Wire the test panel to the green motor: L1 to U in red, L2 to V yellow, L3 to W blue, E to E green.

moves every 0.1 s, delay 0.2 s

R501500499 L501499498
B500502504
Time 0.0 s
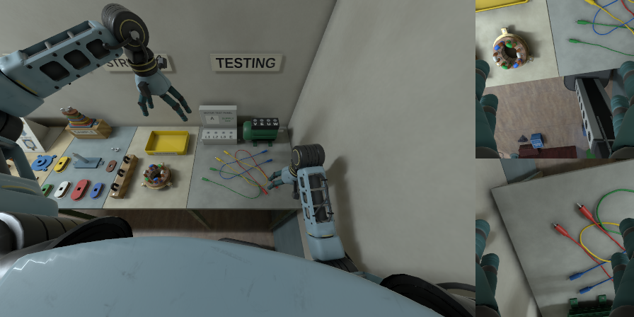C559 R544650311500600500401500517112t519434631i519566631m481566631r481434631e553618239 L438591352500600500598500483112t519566631i519434631m481434631r481566631e387546295 E510558

B500507513
B500515526
B500522539
B500529551
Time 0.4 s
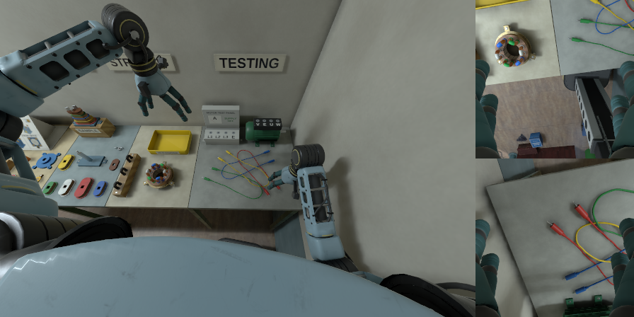C559 R543650312499600500401499517112t519434631i519566631m481566631r481434631e552618238 L437590352500600500598500483112t519566631i519434631m481434631r481566631e387546297 E510558

B499534560
L497500499 B499538567
B499540572
B498541575
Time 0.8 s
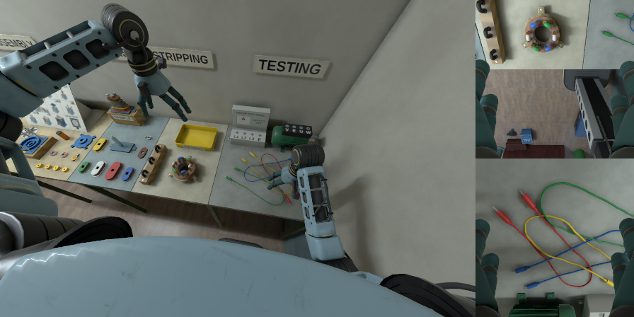C559 R544650311500600500401500517112t519434631i519566631m481566631r481434631e555618236 L437591352500600500599500483112t519566631i519434631m481434631r481566631e391546297 E510558

B498541575
B498540572
R501499498 B499537567
B499533560
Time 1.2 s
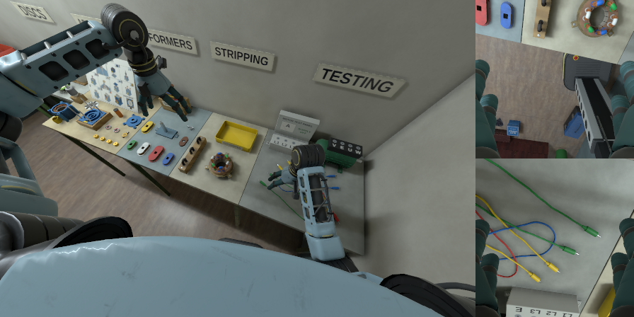C559 R544650311500600500401500517112t519434631i519566631m481566631r481434631e553618238 L438591352500600500598500483112t519566631i519434631m481434631r481566631e387546295 E510558

B500528551
B500522539
B500515527
B500508514
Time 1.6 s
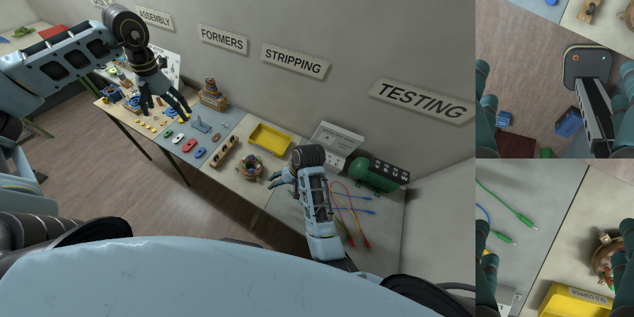C559 R545650311500600500402500517112t519434631i519566631m481566631r481434631e554618238 L438591352501600500598499483112t519566631i519434631m481434631r481566631e389546295 E510558

hold
hold
hold
hold
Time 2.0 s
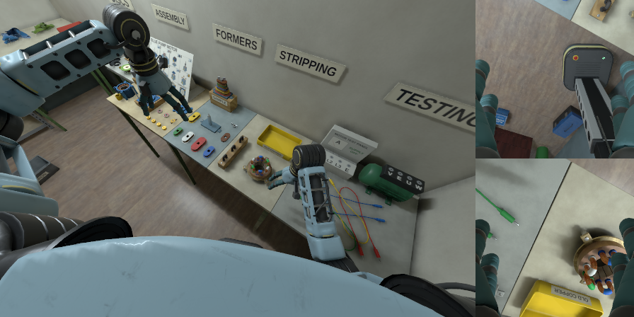C559 R545650311500600500402500517112t519434631i519566631m481566631r481434631e553618239 L438591352500600500598500483112t519566631i519434631m481434631r481566631e388546296 E510558

hold
hold
hold
hold
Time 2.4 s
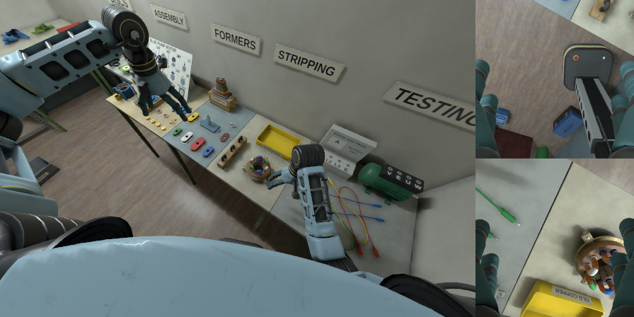C559 R544650311500600500401500517112t519434631i519566631m481566631r481434631e553618239 L438591352500600500598500483112t519566631i519434631m481434631r481566631e388546295 E510558

hold
E491499
E470496
E438491
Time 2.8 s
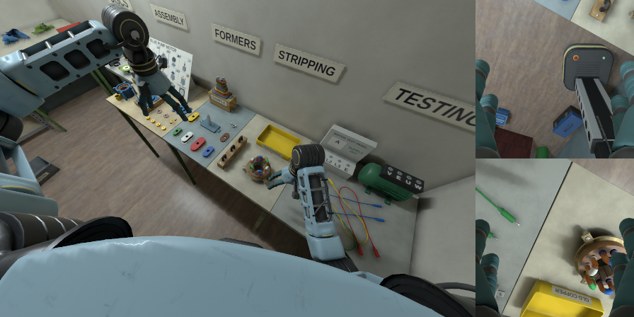C559 R543650312500600500401500517112t519434631i519566631m481566631r481434631e553618239 L437591352500600500599500483112t519566631i519434631m481434631r481566631e387546295 E510558

E406487
E378483
E360480
E354479
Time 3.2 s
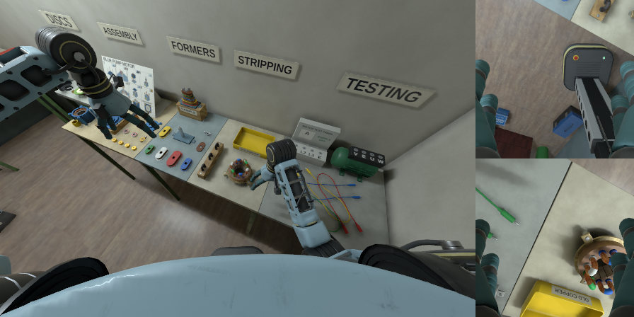C556 R515650323500600500402500482112t519434631i519566631m481566631r481434631e548619258 L401592325500600500598500518112t519566631i519434631m481434631r481566631e373547254 E490556

E359480
E377483
E405487
E441492
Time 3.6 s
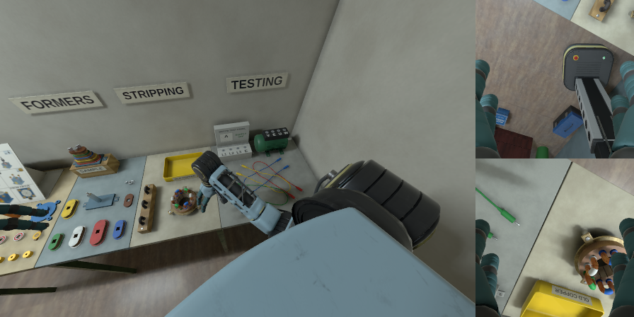C551 R461652317500600500429500429112t519434631i519566631m481566631r481434631e525620283 L366593253500600500571500571112t519566631i519434631m481434631r481566631e384548179 E455551

hold
hold
hold
hold
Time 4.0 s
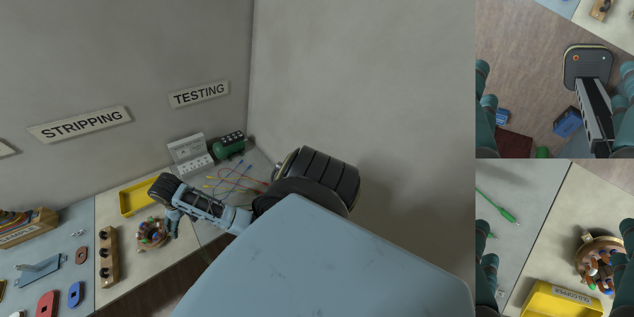C549 R445652308500600500445500416112t519434631i519566631m481566631r481434631e515621287 L365594227500600500555500584112t519566631i519434631m481434631r481566631e397549158 E443549

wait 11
R501499509503506500500t500503500i500497500m500497500r500503500
R500498519506512500500t500512500i500488500m500488500r500512500
R500497528509517501500
R501496533511520501500t500511500i500489500m500489500r500511500
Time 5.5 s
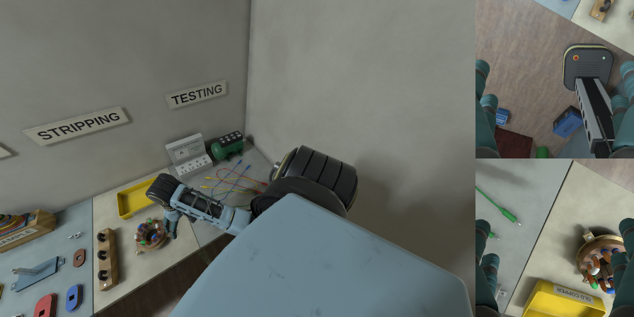C549 R444652310500600502441502419108t519438631i519562632m481562632r481438632e514621288 L365594226500600500555500584112t519566631i519434631m481434631r481566631e397549157 E443549

R502495536512521502500t500511499i500490499m500490499r500510499
R502495537512522502500t500511497i500489499m500489499r500511499
R503495536512522503500t500511491i500489494m500489494r500511494
R504495536511522504500t500517483i500487487m500487487r500513487
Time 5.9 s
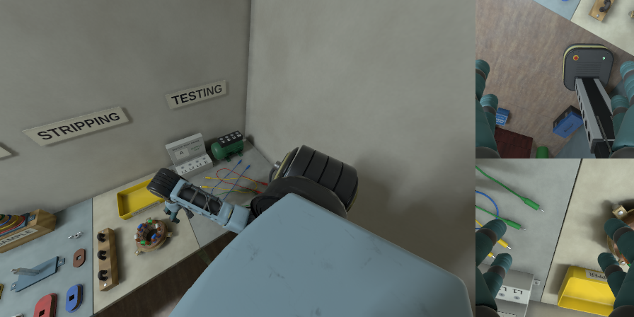C549 R444651321501599514425510435079t519454631i519549631m481549631r481451631e513620290 L365594226500600500555500584112t519566631i519434631m481434631r481566631e397549157 E443549

R505494536511522505500t500515484i500483483m500483483r500517483
R506494536512522505500t500512488i500486485m500486485r500514485
R508494536512522505500t500509493i500490489m500490489r500510489
R509494536512522506500t500508496i500492493m500492493r500508493
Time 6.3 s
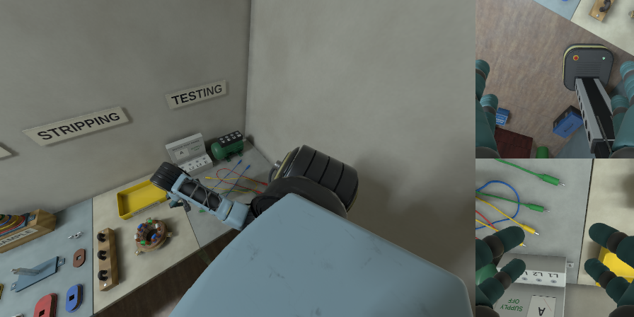C549 R445649333502597526411513457043t519472613i519531616m481531616r481469616e512620292 L365594226500600500555500584112t519566631i519434631m481434631r481566631e397549157 E443549

R511494536511522507500t500507498i500492496m500492496r500508496
R512494536511521507500t500503499i500493498m500493498r500507498
R514495536511521507500t500504498i500497498m500497498r500503498
R515495536511521508500t500509494i500489492m500489492r500511492
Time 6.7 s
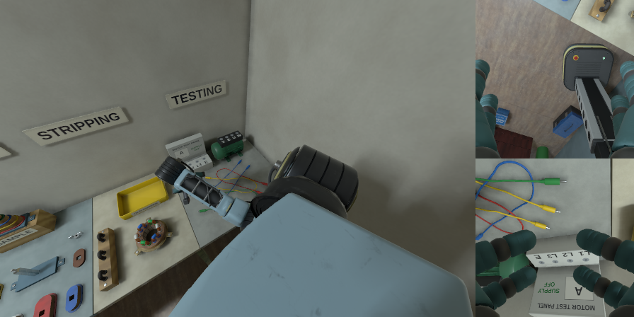C549 R448647345503593537402510482026t519480610i519522610m481522610r481478610e512620293 L365594226500600500555500584112t519566631i519434631m481434631r481566631e397549157 E443549

R518496535511521509500t500501500i500498500m500498500r500502500
R520497534511521509500i500500501m500500501r500500501
R523498534511521510500
R526499534510521510500e507501497
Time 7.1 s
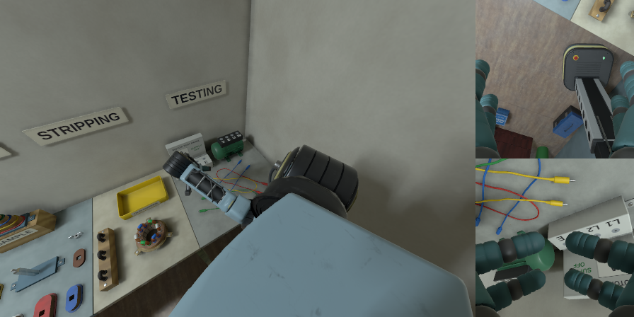C549 R454646358505588548400501509019t519482608i519518608m481518608r481482608e514620294 L365594226500600500555500584112t519566631i519434631m481434631r481566631e397549157 E443549

R530500533510521510500
R534502532509521511500
R540505530508521511500
R545507529506521511500
